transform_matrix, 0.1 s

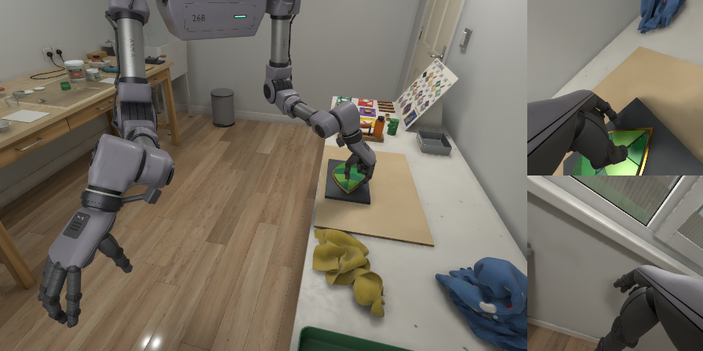R 575 -423 173, 14 -1 -99, 61 -79 10, 96, tips 15 -12 123, 26 105 124, 5 106 125, -16 106 122, -40 102 103. L 372 338 57, -15 -10 -98, -68 -71 17, 19, tips 15 -23 124, 23 -70 126, 5 -44 74, -11 -40 66, -27 -37 59. Base. Camera 988 -334 620, -74 39 -55, 46 89 2
right matrix: 0.779 0.612 0.135 0.575 0.619 -0.785 -0.015 -0.423 0.097 0.095 -0.991 0.173; gripper: 0.096; thumb: 0.015 -0.012 0.123; index: 0.026 0.105 0.124; middle: 0.005 0.106 0.125; ring: -0.016 0.106 0.122; little: -0.040 0.102 0.103
left matrix: 0.718 -0.680 -0.149 0.372 -0.695 -0.713 -0.098 0.338 -0.040 0.174 -0.984 0.057; gripper: 0.019; thumb: 0.015 -0.023 0.124; index: 0.023 -0.070 0.126; middle: 0.005 -0.044 0.074; ring: -0.011 -0.040 0.066; little: -0.027 -0.037 0.059
base: 0.000 0.000 0.000

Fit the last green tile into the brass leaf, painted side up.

right matrix: 0.779 0.612 0.135 0.575 0.619 -0.785 -0.014 -0.423 0.097 0.095 -0.991 0.173
left matrix: 0.718 -0.681 -0.143 0.370 -0.694 -0.714 -0.091 0.339 -0.040 0.165 -0.985 0.071; gripper: 0.029; thumb: 0.016 -0.015 0.124; index: 0.024 -0.078 0.126; ring: -0.012 -0.040 0.065
